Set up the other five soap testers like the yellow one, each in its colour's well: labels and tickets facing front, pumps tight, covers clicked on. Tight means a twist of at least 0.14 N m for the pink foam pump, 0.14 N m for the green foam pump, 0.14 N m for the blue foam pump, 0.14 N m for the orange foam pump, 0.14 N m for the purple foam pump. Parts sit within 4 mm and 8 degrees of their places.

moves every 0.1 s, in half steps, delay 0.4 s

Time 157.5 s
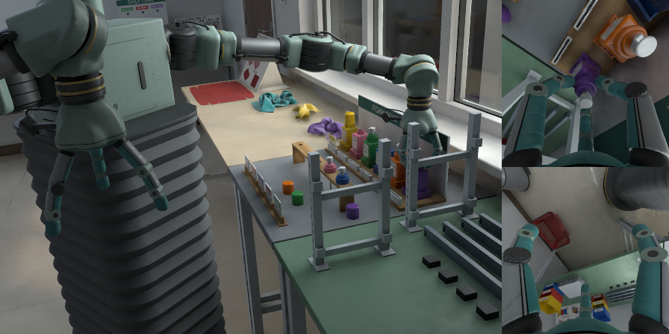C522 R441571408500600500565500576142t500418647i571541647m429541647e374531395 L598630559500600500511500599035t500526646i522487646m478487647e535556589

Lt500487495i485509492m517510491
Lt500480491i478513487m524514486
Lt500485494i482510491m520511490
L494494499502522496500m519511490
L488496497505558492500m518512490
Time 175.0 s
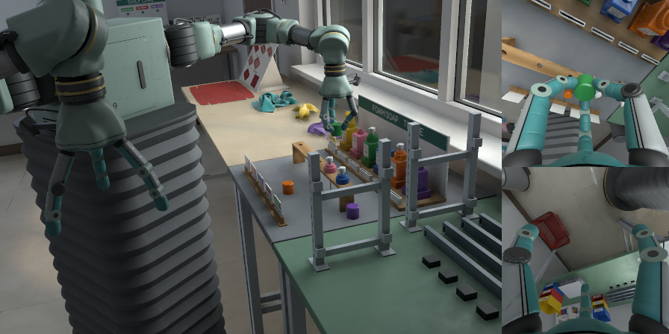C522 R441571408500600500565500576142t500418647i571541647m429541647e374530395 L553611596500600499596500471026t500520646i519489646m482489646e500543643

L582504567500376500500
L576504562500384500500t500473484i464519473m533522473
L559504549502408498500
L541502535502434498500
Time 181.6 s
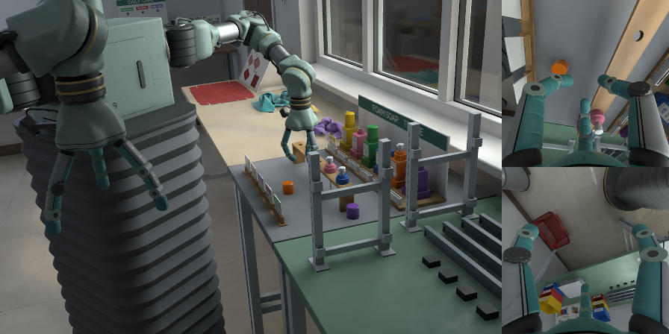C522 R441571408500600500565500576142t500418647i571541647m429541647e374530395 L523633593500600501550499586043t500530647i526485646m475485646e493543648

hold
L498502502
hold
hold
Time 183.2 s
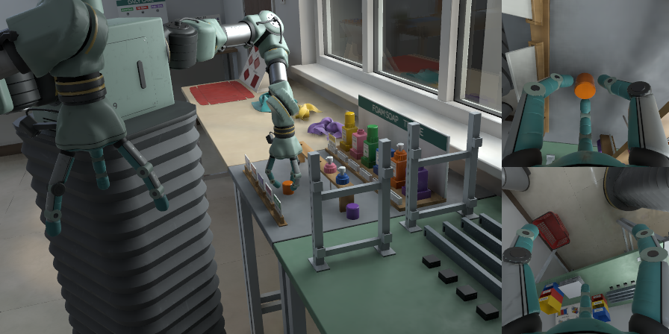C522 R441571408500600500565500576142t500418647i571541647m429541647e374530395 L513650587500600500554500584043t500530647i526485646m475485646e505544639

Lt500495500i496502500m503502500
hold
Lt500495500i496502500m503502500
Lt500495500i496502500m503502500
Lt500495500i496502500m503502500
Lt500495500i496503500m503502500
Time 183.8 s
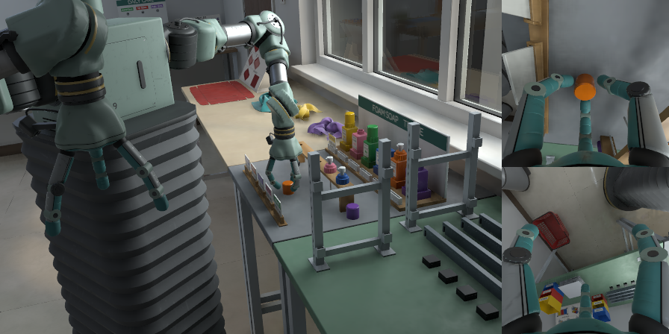C522 R441571408500600500565500576142t500418647i571541647m429541647e374530395 L513651587500600500554500584038t500527647i523486647m477486646e505544639

Lt500499500i500501500m500499500
Lt500489495i486508493m514508494
Lt500478488i473516482m527515483
Lt500471482i465521473m535520474
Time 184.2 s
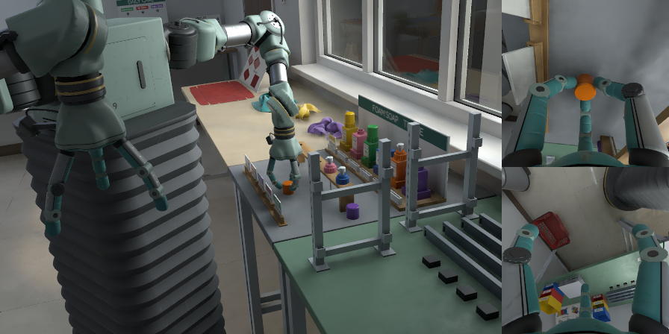C522 R441571408500600500565500576142t500418647i571541647m429541647e374530395 L513651587500600500554500584030t500522647i520488647m479488646e505544639

L498484500
L498458500i466520474m533520475
L506424499500498500500t500473484
L520392498
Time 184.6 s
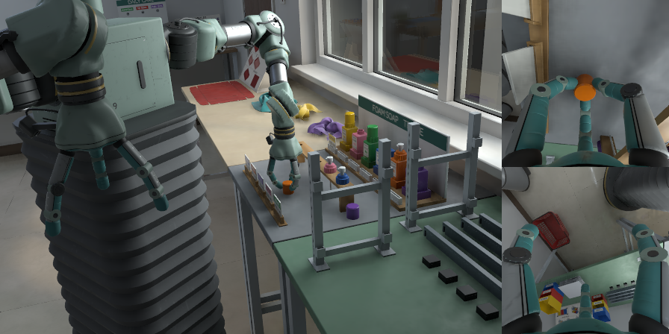C522 R441571408500600500565500576142t500418647i571541647m429541647e374530395 L513651587500600500554500584026t500520646i518489646m481489645e505544639

L546382496500496500500
L574388492500492500500
L599404489500490500500
L615418486500490502500
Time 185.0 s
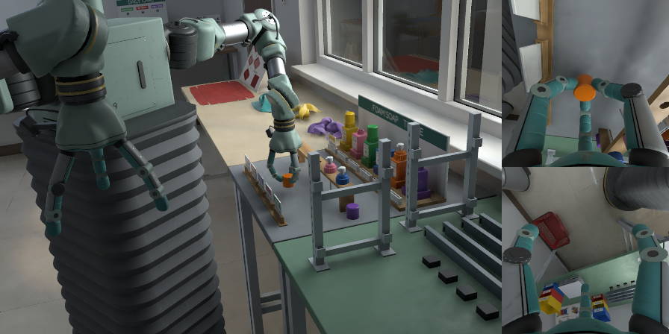C522 R441571408500600500565500576142t500418647i571541647m429541647e374530395 L513643587500600500554500584025t500519645i518489646m481489645e502543642

L621426485500490500500
L621430485500488500500
L621438487500488500500
L621452487500488500500
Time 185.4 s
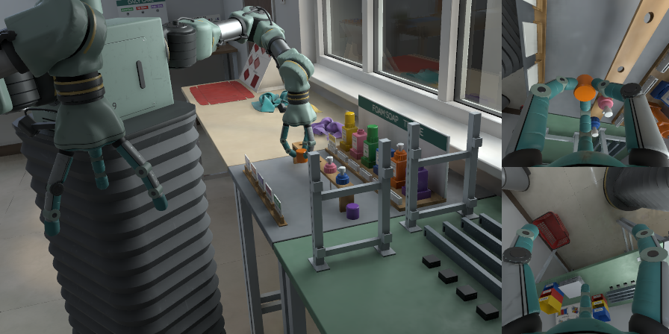C522 R441571408500600500565500576142t500418647i571541647m429541647e374530395 L526624586500600500550500587025t500519645i518489646m481489645e497540645

L621470487500488500500
L621484485500488498500
L621496485502488498500
L619504487502490498500
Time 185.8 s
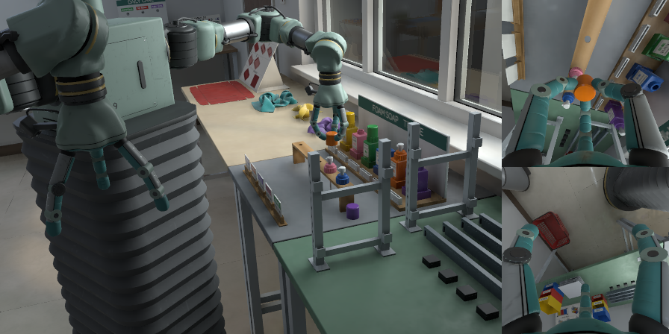C522 R441571408500600500565500576142t500418647i571541647m429541647e374530395 L548613584499600500544501590025t500519645i518489646m481489645e504540640

L617508488502490498500
L611510488500490498500
L595510490500490498500
L572510494502492498500
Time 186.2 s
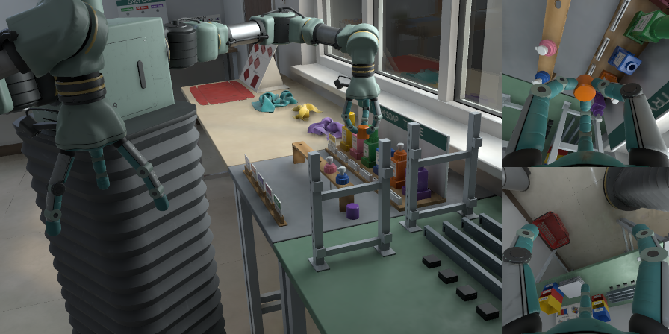C522 R441571408500600500565500576142t500418647i571541647m429541647e374530395 L570611582499600500537501593025t500519645i518489646m481489645e515542629

L544508496
L520504498m534519474
L504502500
L498500502
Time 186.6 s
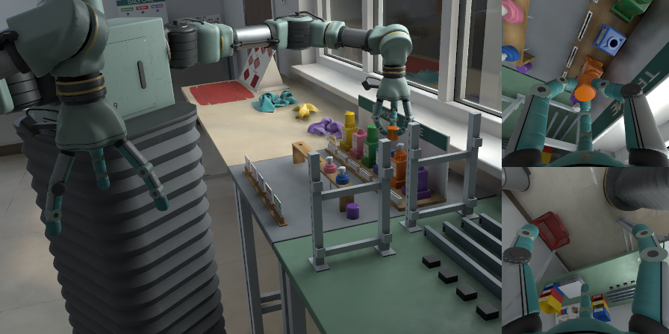C522 R441571408500600500565500576142t500418647i571541647m429541647e374530395 L589613580498600499532501595025t500519645i518489646m481489645e526545614

L496500502500500498500
hold
hold
hold
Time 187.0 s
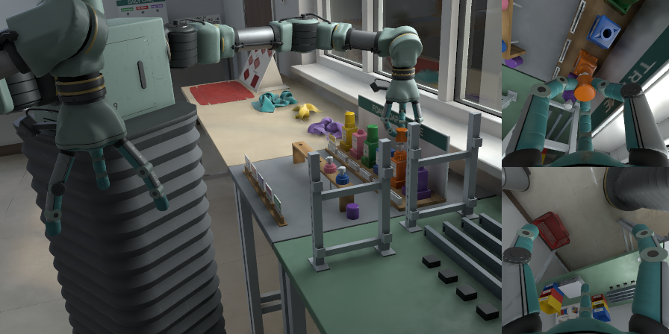C522 R441571408500600500565500576142t500418647i571541647m429541647e374530395 L593614579499600500530500595025t500519645i518489646m481489645e529546608

L496504498
L496514498
L496526498
L496532498
L496532498
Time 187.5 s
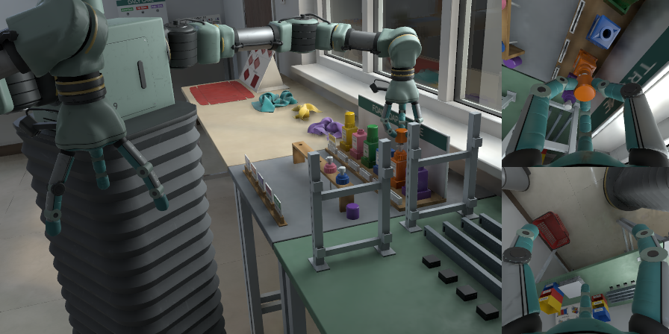C522 R441571408500600500565500576142t500418647i571541647m429541647e374530395 L593615580500600500530500595025t500519645i518489646m481489645e529546609

L496530498
L498526500
L498526500
L496524500
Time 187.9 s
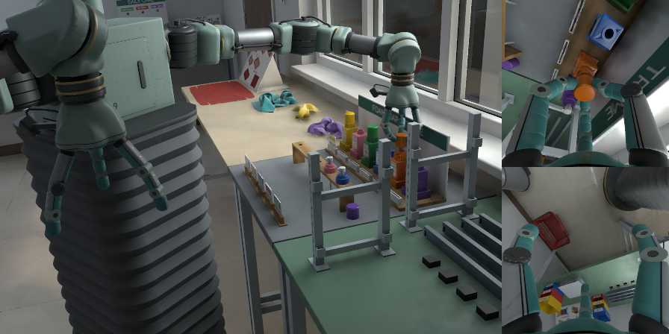C522 R441571408500600500565500576142t500418647i571541647m429541647e374530395 L593620579500600500531500595025t500519645i518489646m481489645e530548608

L496526498
L498526498
L498522498m533519476
L498512500
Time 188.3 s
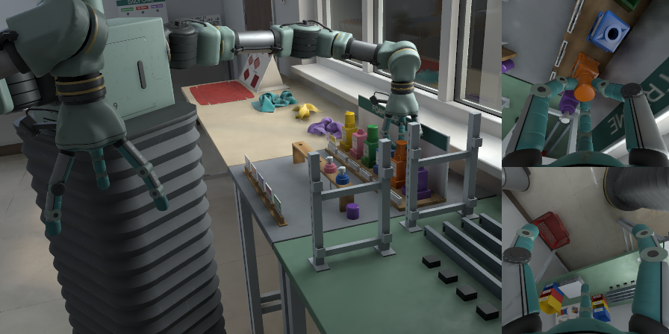C522 R441571408500600500565500576142t500418647i571541647m429541647e374530395 L593624580500600500530500595025t500519645i518489645m481489645e530550607

L498500500
L498490500e500488500
L498484500
L496482502
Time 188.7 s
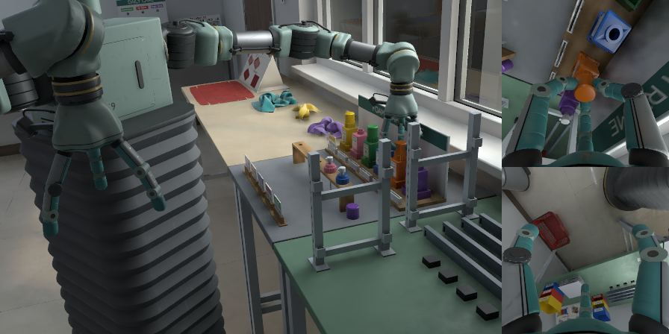C522 R440571408500600500565500576142t500418647i571541647m429541647e374530395 L593624579501600500530500595025t500520645i518490645m481490644e530550607

hold
L494488501
hold
hold
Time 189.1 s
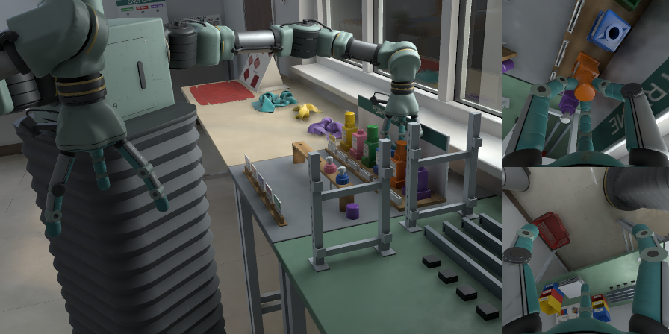C522 R441572408500600500565500576142t500418647i571541647m429541647e374531395 L594623579500600500531500595025t500520645i518489645m481490645e530549607

hold
L498502498
L496506500
L496506500
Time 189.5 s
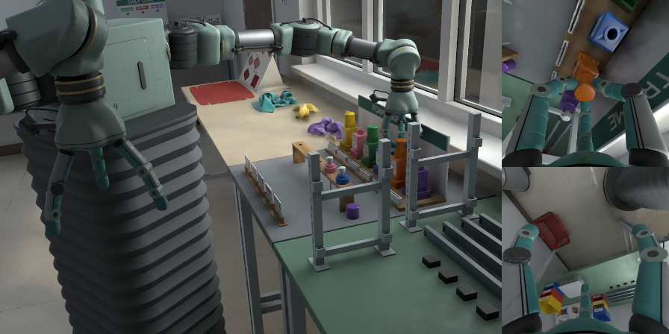C522 R441571408500600500565500576142t500418647i571541647m429541647e374531395 L593622579500600500531500595025t500520645i518489645m481490645e530548607

L496504500
hold
hold
hold
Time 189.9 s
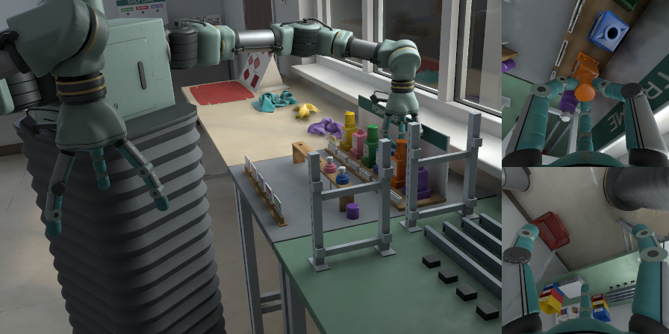C522 R441571408500600500565500576142t500418647i571541647m429541647e374531395 L593623579500600500530500595025t500520645i518489645m481490645e530549607

hold
hold
L496496500t500479489i474516483m527515483
L496492500t500492497i490506496m510505496
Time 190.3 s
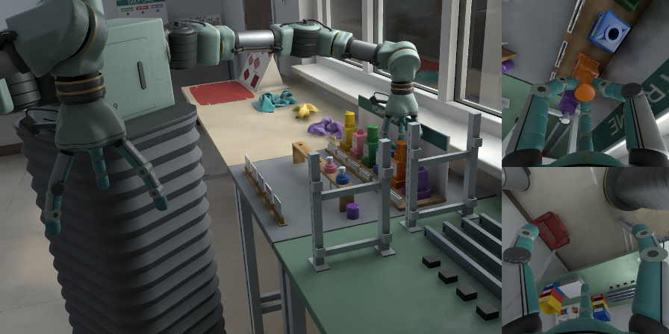C522 R441571408500600500565500576142t500418647i571541647m429541647e374531395 L593624579500600500530500595025t500520645i518489645m481490645e530549607

L496478500t500501500i501500500m499500500
L494462499t500502500i501499500m499499500
L483450493t500503499i502499499m498499499
L465450485500496498500t500503499i503498499m497498499
L437462471500494498500t500506500i505497500m496497500
L412478460500490500500t500506501m496497501
L393494449500488500500i504498501
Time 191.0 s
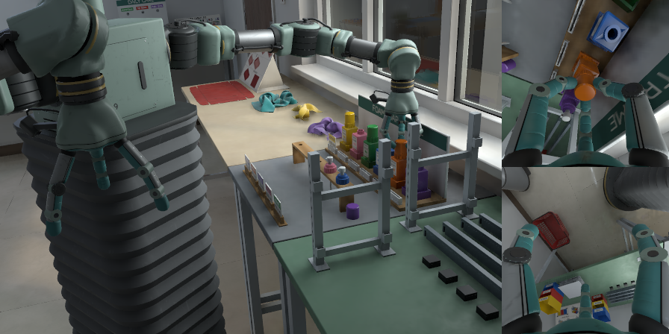C522 R441571408500600500565500576142t500418647i571541647m429541647e374531395 L593622579500600500531500595030t500522646i520488646m479488646e530548608

L385506446500486502500m498499501
L383514444498488502500
L383518444498488502500
L385522446498488500500
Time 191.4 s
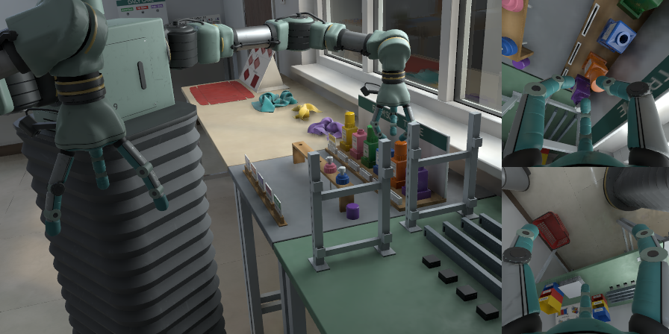C522 R441571408500600500565500576142t500418647i571541647m429541647e374531395 L585615575501600500528500596040t500528646i524486646m475486645e526545615

L393522451500488500500
L414522461500490502500
L439518471500494502500
L466512483498496502500
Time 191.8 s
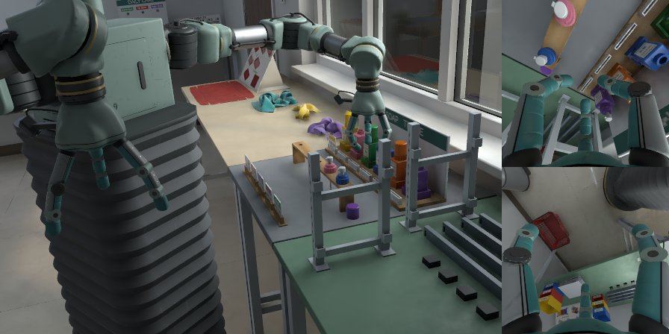C522 R441571408500600500565500576142t500418647i571541647m429541647e374531395 L565617565500600500520500598044t500530646i526485646m474485646e522545620

L485508493
hold
L498502502
hold
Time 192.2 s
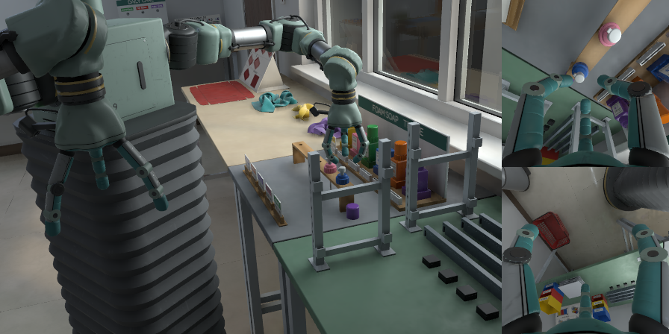C522 R441571408500600500565500576142t500418647i571541647m429541647e374531395 L550621558500600500514500599044t500530646i526485646m474485646e522547621

hold
hold
L498514502
L500532502502500500500
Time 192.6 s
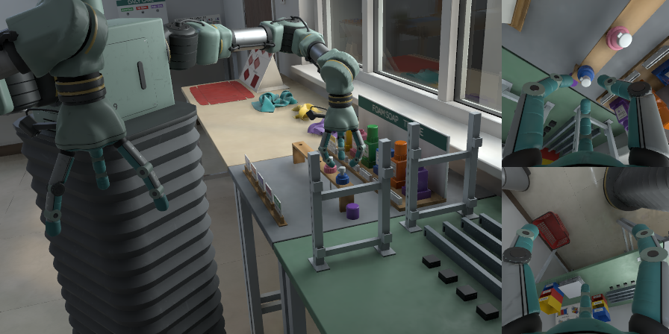C522 R441571408500600500565500576142t500418647i571541647m429541647e374531395 L548623557500600500513500599044t500530646i526485646m474485646e522547621

L498550502
L498552502e509512485
L498546502
L498532502
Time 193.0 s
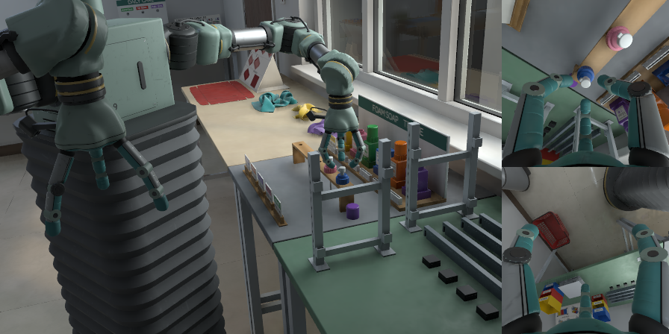C522 R441571408500600500565500576142t500418647i571541647m429541647e374531395 L548624557500600500513500599044t500530646i526485646m474485646e522547621

L498518500t500501500
hold
hold
hold
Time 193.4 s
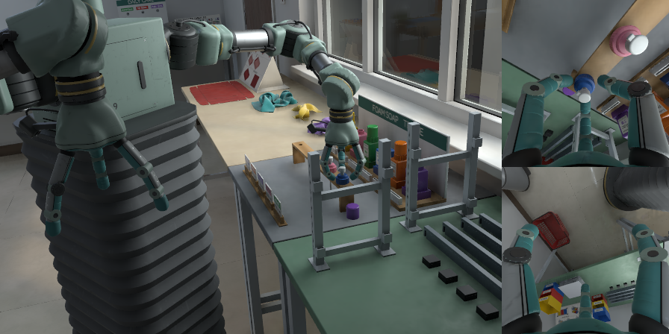C522 R441571408500600500565500576142t500418647i571541647m429541647e374530395 L548633557500600501513500599044t500530646i526485646m474485646e523550619

Lt500497500i497502500m503502500
Lt500496500
Li497502500m504502500
Lt500496500i497502500m504502500
Lt500496500i497502500
Lt500496500i497502500m504502500
